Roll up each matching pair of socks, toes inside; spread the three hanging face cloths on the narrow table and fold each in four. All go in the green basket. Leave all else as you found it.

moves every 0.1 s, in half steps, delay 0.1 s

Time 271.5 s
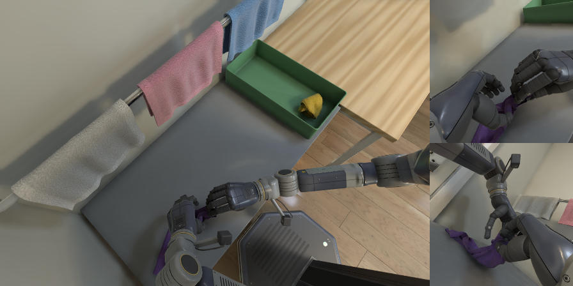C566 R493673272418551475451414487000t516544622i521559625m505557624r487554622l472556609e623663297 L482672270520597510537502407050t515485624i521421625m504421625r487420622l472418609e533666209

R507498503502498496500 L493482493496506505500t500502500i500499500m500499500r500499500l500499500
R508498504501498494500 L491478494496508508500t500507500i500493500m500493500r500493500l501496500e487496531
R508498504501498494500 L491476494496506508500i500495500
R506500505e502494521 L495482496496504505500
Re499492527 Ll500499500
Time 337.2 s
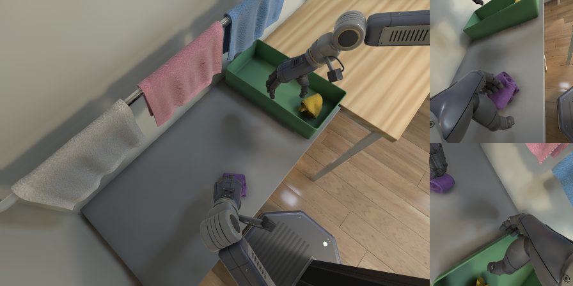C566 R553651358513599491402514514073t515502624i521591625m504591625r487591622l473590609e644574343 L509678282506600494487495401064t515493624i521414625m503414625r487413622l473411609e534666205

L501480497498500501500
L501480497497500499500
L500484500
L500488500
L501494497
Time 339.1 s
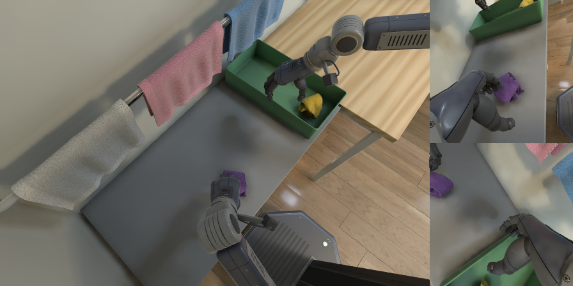C566 R550652354513599489404515523073t515502624i521591625m504591625r487591622l473590609e642575344 L506669280506600493492493401070t515496624i521411625m504411625r487410622l473410609e531666211

R470506467499522496500e471506518 L466476475501482502500i500498500
R468506464499526496500e465508519 L454478476501476502500r500499500
R467506462498528497500e460510520 L445482477501474502500
R466506460497530495500e453508523 L438486480502472503500
R465506459497530495500e448512523 L430488483502472503500
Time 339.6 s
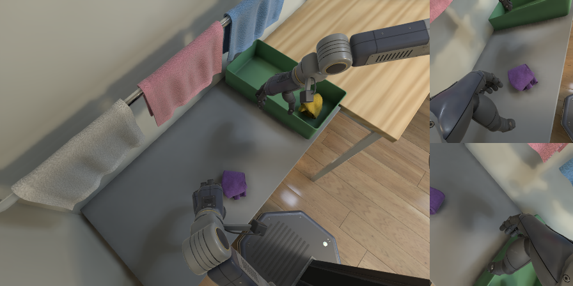C566 R541654345514598484413520545073t515502624i521591625m504591625r487591622l473590609e632577349 L493663274506600496514495401074t515497624i521409625m504408625r487408622l472407608e529666213

R466508458498528497500e444522521 L431490484501472504500
R466508458497528495500i500501500m500501500e440516519 L435492484501472504500
R467508459497530495500 L441494485502474503500
R467506459497532495500t500499500i500501500r501501500l499504499 L447494486502476503500
R468506457495532496500 L451494485501476502500
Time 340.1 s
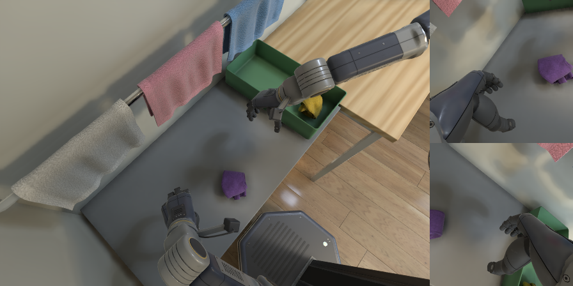C566 R532657333513597478430525567074t515502624i521592625m504592625r487592622l473590609e616580354 L475661270504600498539497408074t515497624i521409625m504408625r487408622l472407608e524665217

R469506458495532496500t500499500i500501500m500501500r500502500l500504498 L451494485499478503500
R469506458495534496500t500499500l500502499 L452494487501480504500
R469506458493534497500t500499500i500502500m500502500l500502499e432508500 L457496486501480504500
R471506457494532499500t500499500r500501500e431504494 L462498487501480504500
R472508459496532498500t500499500r500501500 L469498490502480503500
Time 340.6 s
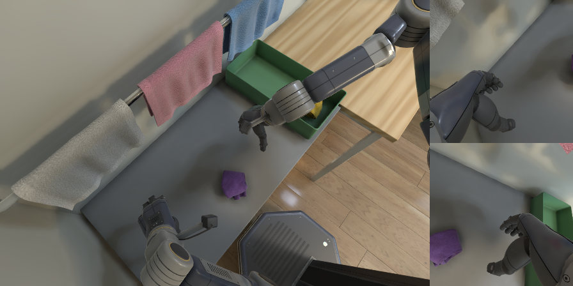C566 R522659322507595469455531584078t515501624i521593625m504593625r487594622l472595607e597583354 L462660266502600499557499418074t515497624i521409625m504408625r487408622l472407608e521664220

R473508460495534496500t500499500 L480498492502480503500
R472508463493534497500 L489498495499484503500
R475510464494532499500 L496498498499492503500
R476510465494532499500
R477512467493532500500
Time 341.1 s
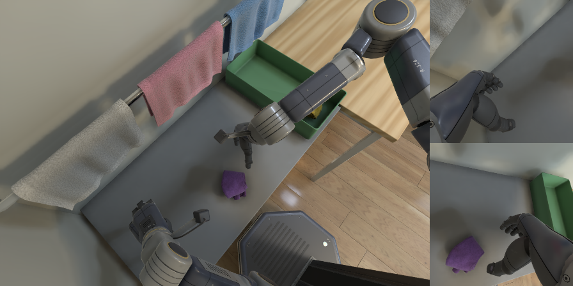C566 R515662311499593463484536592079t515500624i521594625m504594625r487594622l472595607e581588351 L459660265499600500566500425074t515497624i521409625m504408625r487408622l472407608e521664220

R479514466493532500500e457518483
R480514467493532500500e460514484 Le503498505
R480514470494532502500l500499500
R484514472496530501500
R489514476496526501500l500501500
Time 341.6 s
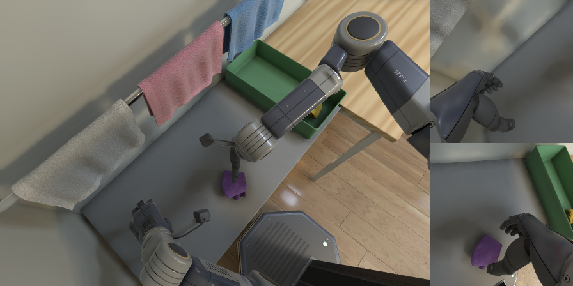C566 R508666303487591460513542590079t515500624i521594625m504594625r487594622l472594607e571593346 L459660265499600500566500425074t515497624i521409625m504408625r487408622l472407608e522664220

R490510482496518501500
R495506489497512499500
R498502494
hold
hold
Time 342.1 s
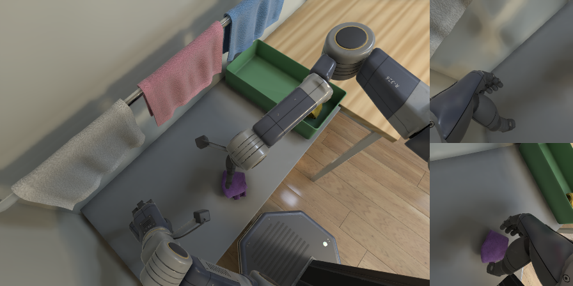C566 R507667300483590459522544587079t515500624i521594625m504594625r487594622l472596607e568596345 L459660265499600500566500425074t515497624i521409625m504408625r487408622l472407608e522664220

hold
hold
hold
R503498501
R504498502
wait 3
R504506499498500501500t500501500l500499500
R506512501i500499500r500499500l500498501
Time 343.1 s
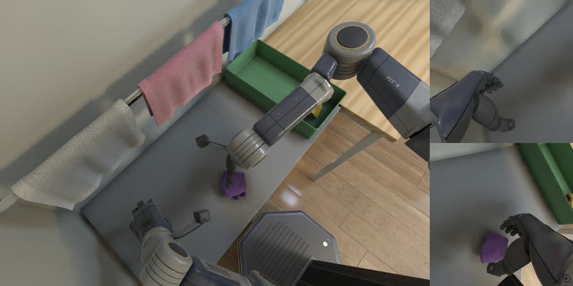C566 R507667300483590459522544587079t515500624i521594625m504594625r487594622l472596607e569596345 L459660265499600500566500425074t515497624i521409625m504408625r487408622l472407608e522664220

R509520503496496501500t500506500i500496500m500498500e511508505
R511526505496494501500t500503500i500497500m500497500r500497500l500498501e515510507
R511534505494494502500t500504500i500497500m500498500e516520506
R508538502494496502500t500501500m500497500r500497500l500498501e516524506
R504540499494498502500e511526502
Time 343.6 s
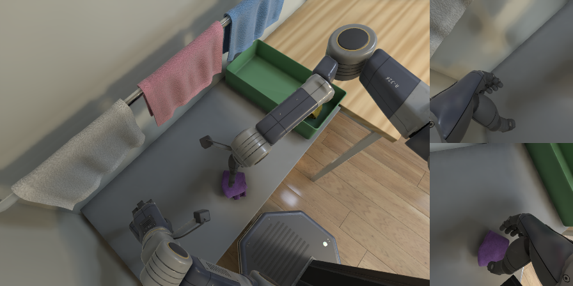C566 R509675301484588454518548586071t515504624i521590625m504591625r487591622l472593608e573600347 L459660265499600500566500425074t515497624i521409625m504408625r487408622l472407608e522664220

R501538494494498502500t500502500i500497500m500496500r500497500l500497501e506528498
R499526496t500504500m500499500r500497500e502514499
R499510496498500501500t500503500i500496500m500497500r500497500l500497501e499506498
R501502494t500503500m500499500r500497500l500498500
R501502494t500507500i500496500m500497500r500495500l500496500
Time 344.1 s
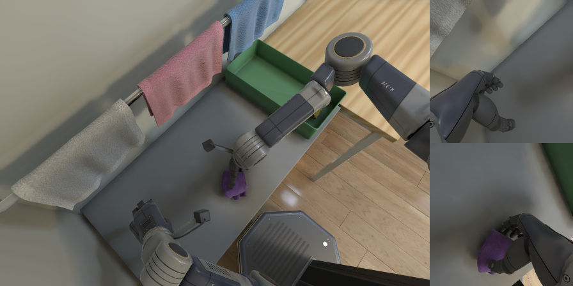C566 R509682300483585451516552584064t515508624i521586625m504587625r487587622l472588609e573604346 L459660265499600500566500425074t515497624i521409625m504408625r487408622l472407608e522663220

R501502494t500501500i500499500m500499500r500496500
R499500496t500505500i500496500m500498500r500494500l500495500
R499500496t500509500i500494500m500496500r500495500l500495500
Rt501513499i500492500m500495500
R501500497t501512499i500493500m500494500r500496500l500496500
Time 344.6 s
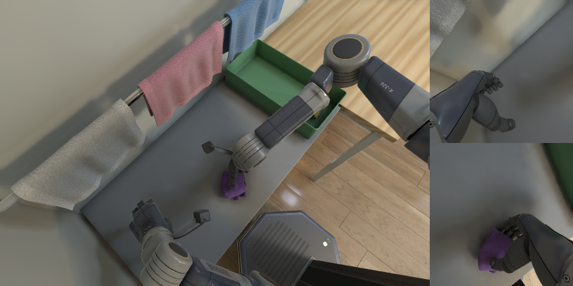C566 R508683299483585451516552584051t515516624i521580625m504584625r487580622l472581609e573604346 L459660265499600500566500425074t515497624i521409625m504408625r487408622l472407608e522663220

R502502496t500510498i500492499m500494499r500494500l500495500
R502502496t500508498i500493499m500493499r500493500l500494500
R499500496t500506499i500493499m500494499r500494500l500494500
R499500496t500505500m500495500r500495500l500495500
R501502497t500504500i500496500m500496500r500496500l500496500
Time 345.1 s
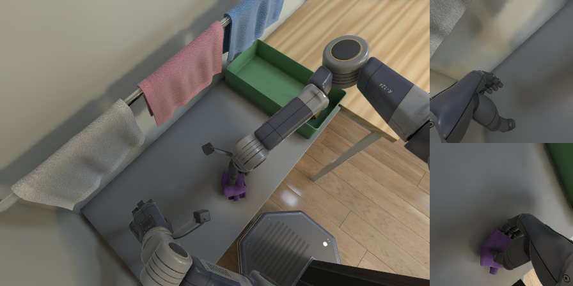C566 R508683298483585451516552584027t516529622i521569624m504574624r487572622l472574609e572605345 L459660265499600500566500425074t515497624i521409625m504408625r487408622l472407608e522663220

R501502497t500505499i500496500m500496500r500496500l500496500
Rt500503500r500496500l501496500
Rt499500500m500498500r500496500l501496500
Rm500498500r500496500l500497500
R502500499t500498501l500497500
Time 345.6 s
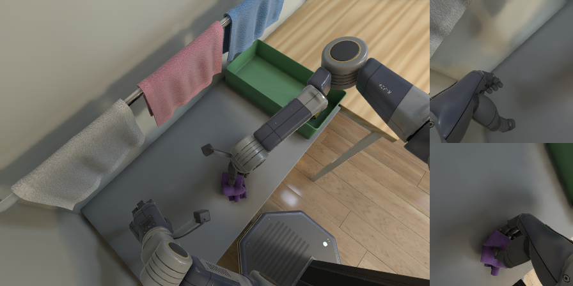C566 R508683298483585451516552584021t515531623i521565624m504569624r487565622l473567609e572605345 L459660265499600500566500425074t515497624i521409625m504408625r487408622l472407608e522663220

Rt500500501
Rt500505499i500497500m500498500
R502500499t500509498i500495500m500497500r500498500l500499500
Rt500509497i499495499m500497500l500499500
R502500499t501508498i499495499m500497500r500497500l500498500
Ri500495499m500497500l500498500
hold
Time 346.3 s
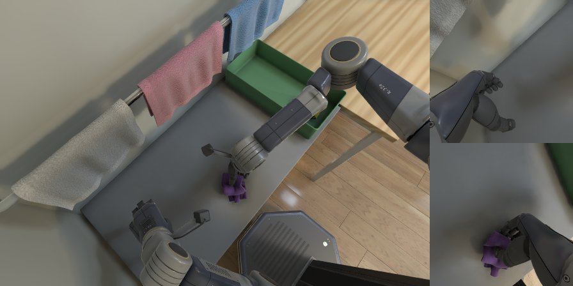C566 R508684298483585451516552584013t516535623i521562625m504565625r487562622l472563609e572605345 L459660265499600500566500425074t515497624i521409625m504408625r487408622l472407608e522663220

Rm500498500r500498499l500498500
Rt500504499r500497499
Rt500502500i499497500
Rt500501500i499498500r500498500l500499500
Rt500501500i500499500
Rt500501500r500498500l500499500
Rt500501500
Rt499500500i500499500r500501500l500501500
Rt499499500m500501500l500502500
R502496499t500504499i500497499m500499500r500499500l500499500
R502490499t501510497i500495498m500498499
R502482499t501513497i499494498m500497499
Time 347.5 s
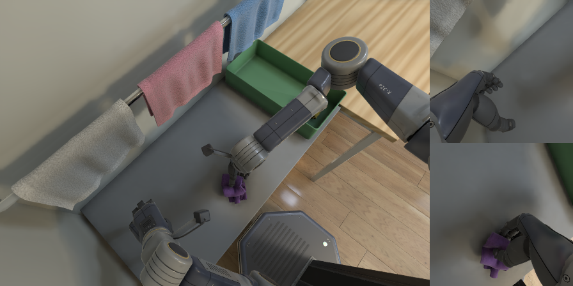C566 R508683298483585451516552584015t515532624i521561625m504564625r487560622l472561609e572605345 L459660265499600500566500425074t515497624i521409625m504408625r487408622l472407608e522663220

R503474501
R504460502
R507452503i500494499m500498500e505472507
R508450504r500498500l500499500e508468509
R511452509500496500500t501507498i500494499e514470510
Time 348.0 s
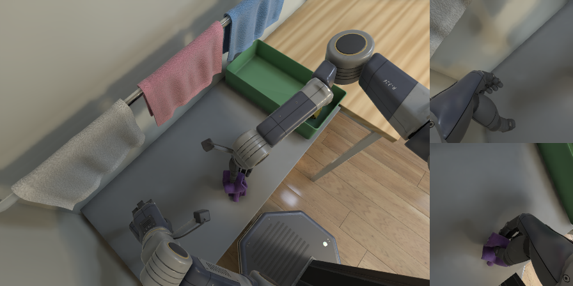C566 R509672299483586451516551584011t515536623i521561625m504562625r487559622l472559609e573599347 L459660265499600500566500425074t515497624i521409625m504408625r487408622l472407608e522664220

R520454518500494500500t500505499i500495499
R527458525500494500500t500503499i500496499r500498499l500499500
R533462531500494500500t500503499i500497499
R532468529500494500500t500502499m500499500
R526476524i500498499
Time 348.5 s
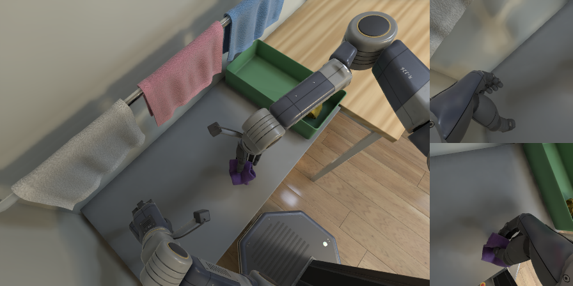C566 R516661306486586450512551585012t515534624i521560625m504562625r487557622l472558609e584593352 L459660265499600500566500425074t515497624i521409625m504408625r487408622l472407608e522664220

R517484515500498500500t500502500
R509492506500498500500t500502500
R503496501
Ri500499500
Rt500502499
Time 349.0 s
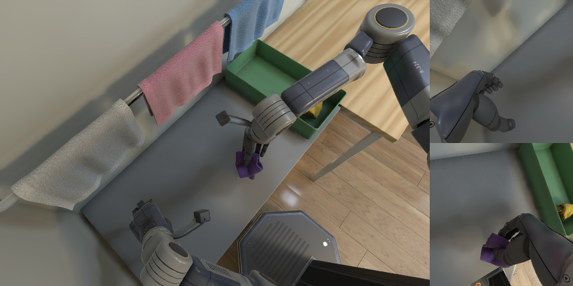C566 R518659308486586450511551585014t515532625i521560625m504562625r487557622l472558609e587592353 L459660265499600500566500425074t515497624i521409625m504408625r487408622l472407608e522664220

hold
hold
hold
hold
hold
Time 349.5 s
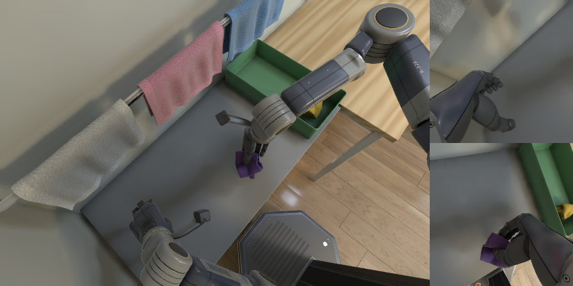C566 R518659308486586450511551585014t516532624i521561626m504562625r487557622l472558609e587592353 L459660265499600500566500425074t515497624i521409625m504408625r487408622l472407608e522664220

hold
hold
hold
hold
hold
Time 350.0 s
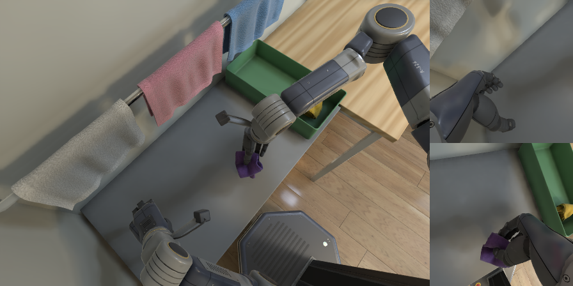C566 R518659308486586450511551585014t516532624i521561626m504562625r487557622l472558609e587592353 L459660265499600500566500425074t515497624i521409625m504408625r487408622l472407608e522664220

hold
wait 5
R508496504500498500500
R516490513500496500500e519490504
R523484523500492500500e534488508
R530482530498490501500e546486507
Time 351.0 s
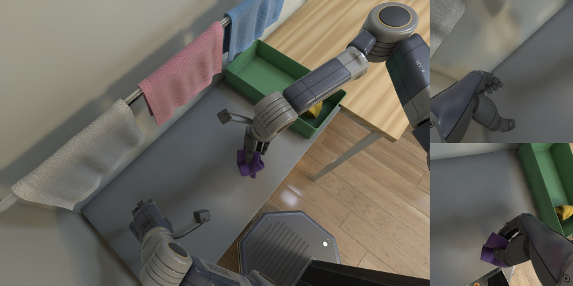C566 R521657312488586450508551585014t516532624i521561626m504562625r487557622l472558609e591590354 L459660265499600500566500425074t515497624i521409625m504408625r487408622l472407608e522663220

R539478536498488501500
R543476541500486500500
R544478543499484498500
R545482542499484498500
R545484542500486500500
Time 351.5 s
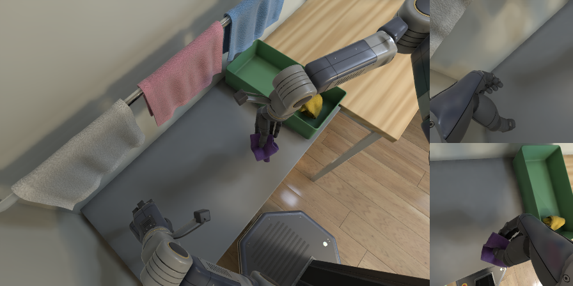C566 R531652322495585447497553585014t516532624i521561626m504562625r487557622l472558609e609587355 L459660265499600500566500425074t515497624i521409625m504408625r487408622l472407608e522663220

R547486543500484500500e563494493
R547490543500482500500e561492490
R545494542500480500500e560496488
R545494542497478499500e551502487
R545494542499478498500e549502486
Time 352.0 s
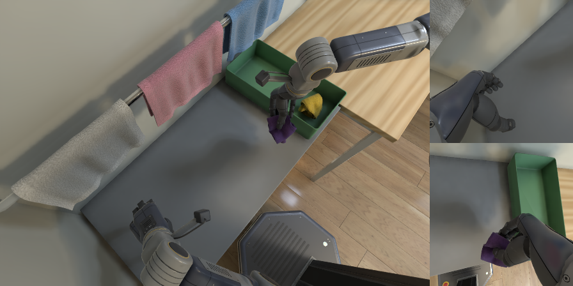C566 R544649335504585447483553583014t516532624i521561626m504562625r487557622l472558609e626586352 L459660266499600500566500425074t515497624i521409625m504408625r487408622l472407608e522663220

R549496539500478500500e549504483
R549496539500478500500e546506483
R549496539500478500500t499503500e541502482
R549498539500478500500e536504482
R549498539499476498500e535506484
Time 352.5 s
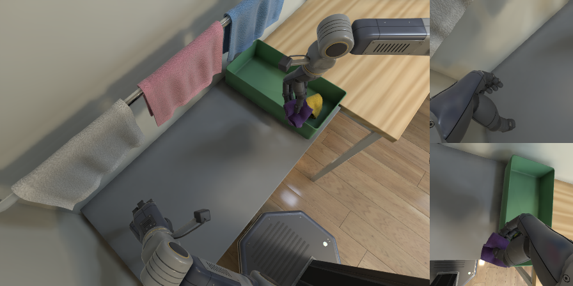C566 R558649347515584448466554577014t516532624i521561626m504562625r487557622l472558609e640587347 L459660266499600500566500425074t515497624i521409625m504408625r487408622l472407608e522664220

R549500537500476500500e534504482
R546504532500478500500r501499500
R540504526500482500500t499502499l500499500
R530504519502486499500
R521504510502490499500r500499500
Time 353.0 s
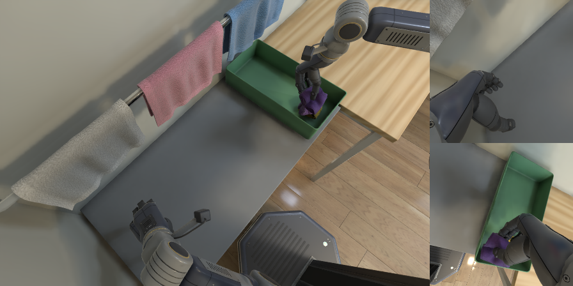C566 R570649357525584451452554569014t516532625i521561626m504562625r488556622l472557609e647589343 L459660266499600500566500425074t515497624i521409625m504408625r487408622l472407608e522664220

R509502503
hold
R501498497
hold
hold
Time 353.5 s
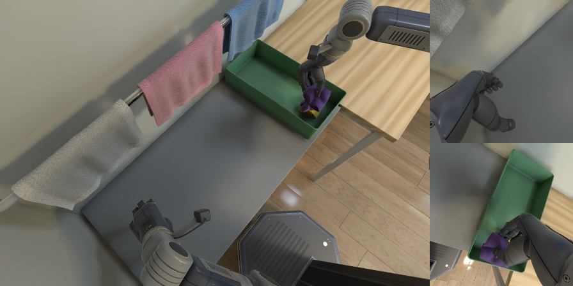C566 R572650358527584452450554567014t516532624i521561626m504562625r488556622l472557609e648590343 L459660266499600500566500425074t515497624i521409625m504408625r487408622l472407608e522664220

hold
R498498497
hold
R499498496
hold
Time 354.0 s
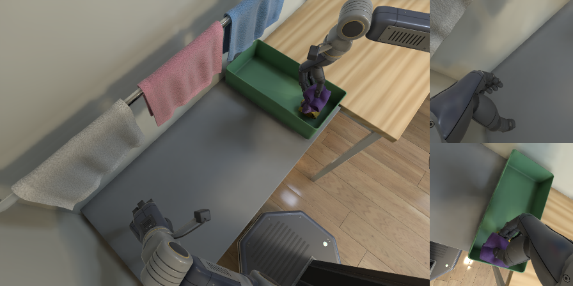C566 R572650358527584453450554567014t516532624i521561626m504562625r488556622l472557609e648590343 L459660266499600500566500425074t515497624i521409625m504408625r487408622l472407608e522664220

hold
hold
hold
hold
hold
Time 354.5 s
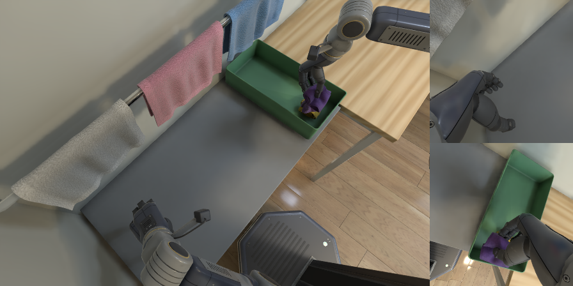C566 R572650358527584453450554567014t516532624i521561626m504562625r488556622l472557609e648590343 L459660266499600500566500425074t515497624i521409625m504408625r487408622l472407608e522664220

hold
hold
hold
hold
hold
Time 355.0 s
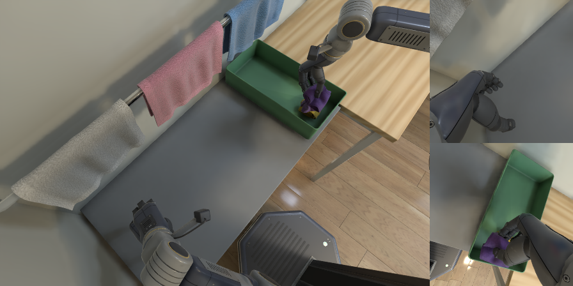C566 R572650358527584453450554567014t516532624i521561626m504562625r488556622l472557609e648590343 L459660266499600500566500425074t515497624i521409625m504408625r487408622l472407608e522664220

hold
hold
hold
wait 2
R497508502500498500500
R492518506
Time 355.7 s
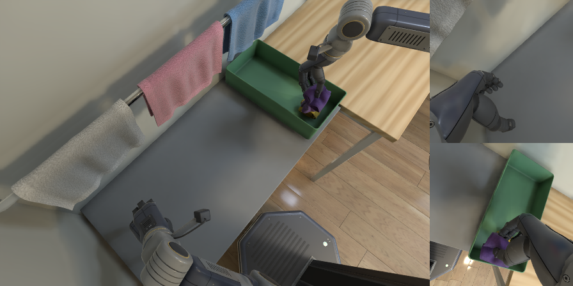C566 R572651358527584453450554567014t516532624i521561626m504562625r488556622l472557609e647590343 L459660266499600500566500425074t515497624i521409625m504408625r487408622l472407608e522664220

R485530510500496500500
R483540514500494500500e476518514
R486544512e481518511 Le500500500
R488546508501496502500e486524507
R491544504e487522506
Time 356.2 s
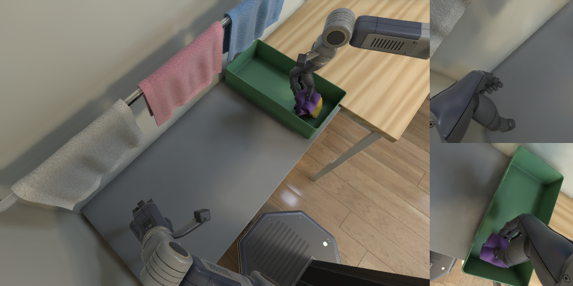C566 R568663362529584453447554565014t516532624i521561626m504562625r488556622l472557609e643596346 L459660266499600500566500425074t515497624i521409625m504408625r487408622l472407608e522664220

R492540506e483520507
R492534506500498500500
R491526508
R490520510
R488516511
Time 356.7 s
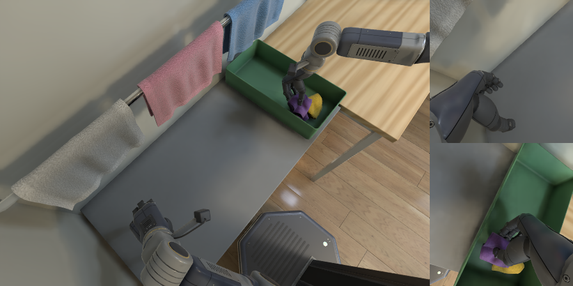C566 R565671364529583453446555564014t516532624i521561626m504562625r488556622l472557609e639600347 L459660266499600500566500425074t515497624i521409625m504408625r487408622l472407608e522663220

R486514512
R487514513
R486512515
R483512514
R484510516503500501500
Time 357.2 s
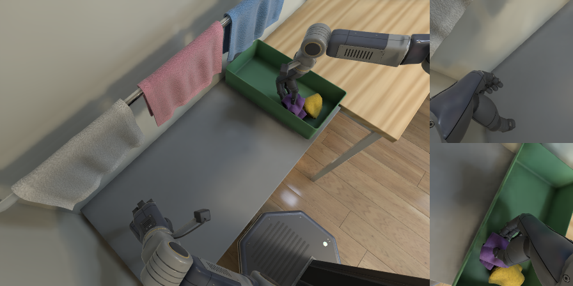C566 R561675368529583453446555564014t516532624i521561626m504562625r488556622l472557609e633603349 L459660266499600500566500425074t515497624i521409625m504408625r487408622l472407608e522663220

R486510515
R486510512
R486512512504500502500
R491512511505500504500
R493510507505500504500e498500501
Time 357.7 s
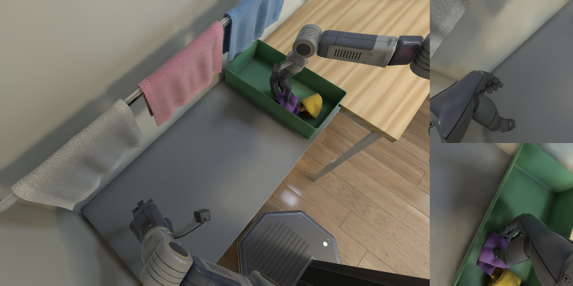C566 R557679373528585456445552565014t516532624i521561626m504562625r488556622l472557609e629606350 L459660266499600500566500425074t515497624i521409625m504408625r487408622l472407608e522663220

R497508499506500505500
R503506493509500506500
R506506491507500507500
R507504493505500504500
hold
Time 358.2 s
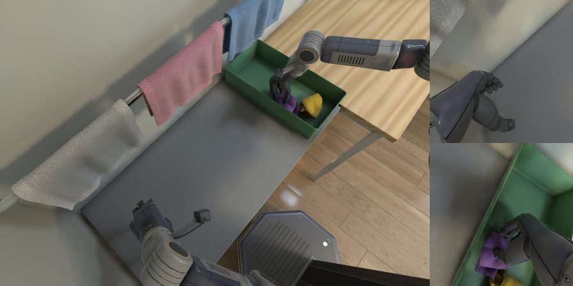C566 R558682372524589461443546568014t516532624i521561626m504562625r488556622l472557609e633606349 L459660266499600500566500425074t515497624i521409625m504408625r487408622l472407608e522664220

hold
hold
R501498497
R501498497501500502500
R500500500
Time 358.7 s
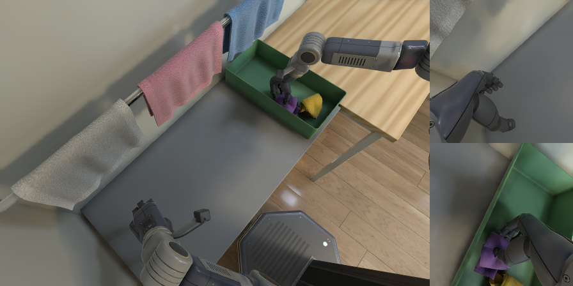C566 R558682372523589461443545569014t516532624i521561626m504562625r488556622l472557609e633606349 L459660266499600500566500425074t515497624i521409625m504408625r487408622l472407608e522664220

R498500501502500503500
R494502502505500504500
R494502502508500504500t499502500
R496500501509500506500t499501500i500499500m500501500r500501500l500502500
R497500499507500507500t499498500i500502500m500503500r500506500l500507500
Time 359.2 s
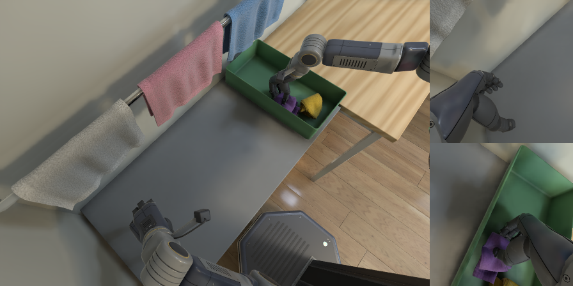C566 R556682374519592466441538571015t516532625i521561626m504562625r487557622l472558609e635607348 L459660266499600500566500425074t515497624i521409625m504408625r487408622l472407608e522664220

R498500501507500507500t499496500i500504500m500504500r500509500l500507500
R500498500507500507500m500502500r500508500l500508500
R499498498506500505500t500494499i500506499m500504500r500508500l501508500
R501500497505500504500t500496499i500503499m500502500r500504500
R500500500505500504500t500493499i500505500m500505500r500505500l500506500
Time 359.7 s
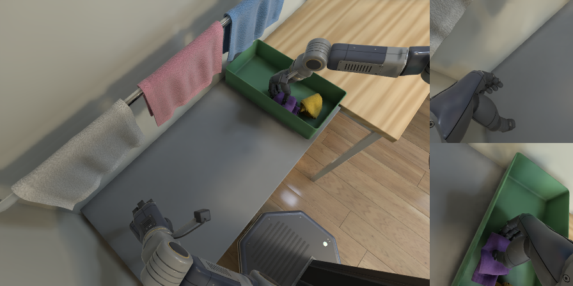C566 R556683374515595471439532573027t515525624i521568625m504567625r487568622l473569609e638609346 L459660266499600500566500425074t515497624i521409625m504408625r487408622l472407608e522664220

R500500500505500504500t500496500m500504500r500504500l500505500
R499500498505500504500t500496500i500504500m500505500r500505500l500505500
R501500497505500504500t500497501i500505500m500505500r500505500l500505500
R501498497505500504500t500497501
R499498498505500504500t500496500i500504500m500504500r500504500l500504500
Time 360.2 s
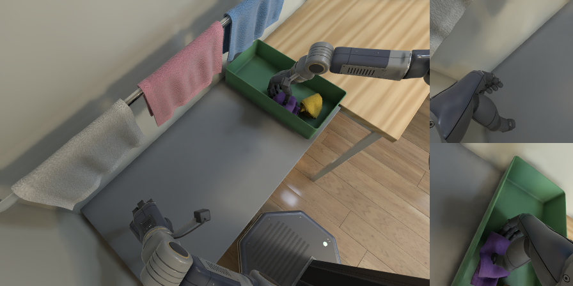C566 R555683375511596476438525574040t515519625i521574625m504575625r487575622l472577609e640610345 L459660266499600500566500425074t515497624i521409625m504408625r487408622l472407608e522664220

R499498498504500502500t500497500i500503500l500503500e500498500
R500498500504500502500t500497500i500503500m500503500r500503500l500503500e500498500
R500498500505500504500t500496500i500504500m500503500r500503500l500503500e503500498
Rm500504500r500504500l500503500
R500498500504500502500t500496500i500504500m501504500r500504500l500504500
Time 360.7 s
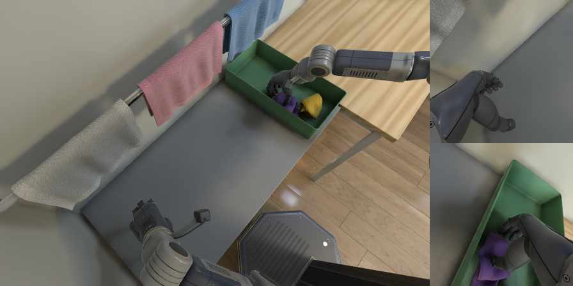C566 R555683375508597479437522575049t515515624i521579625m503579625r487579622l472582609e641610344 L459660266499600500566500425074t515497624i521409625m504408625r487408622l472407608e522663220

R500498500504500502500t500497500r500503500
R499496498500500500500t500496500i500503500m500503500r500503500l500503500
R497494499495500496500t500496500i500503500m500503500r500503500l500503500
R498488501493500493500i500503500
R499480503489500491500t500497500i500503500m500503500r500503500l501502500
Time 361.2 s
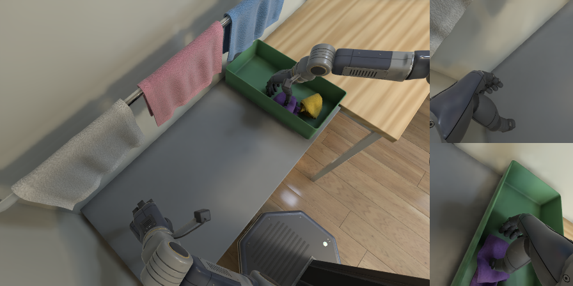C566 R555682376510597477438525574059t515510624i521584625m504584625r487584622l472587609e640609345 L459660266499600500566500425074t515497624i521409625m504408625r487408622l472407608e522663220

R497476502489500491500
R495474503489500491500t500498500i500502500m500502500r500502500l500502500
R495474503489500491500l500501500
R495474503490500492500m500501500r500501500l500501500
R494478502494500495500
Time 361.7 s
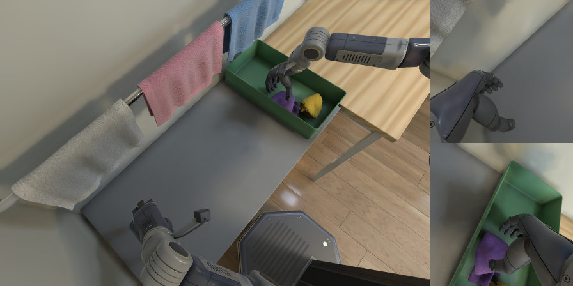C566 R554675377519592466441538571064t515507624i521586625m504586625r487587622l472589609e634604349 L459660266499600500566500425074t515497624i521409625m504408625r487408622l472407608e522663220

R496484501495500496500
hold
hold
hold
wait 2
R502488496e501488502 L503498501502494499500
